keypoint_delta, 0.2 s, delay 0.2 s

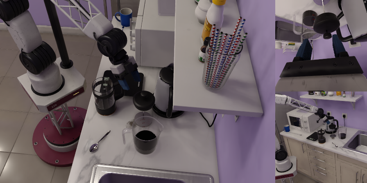R -24 843 748, 39 83 -40, 71 0 70, 56. Camera 1081, 0 77 64, 100 0 0

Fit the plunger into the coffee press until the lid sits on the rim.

R521500507498500499500500498
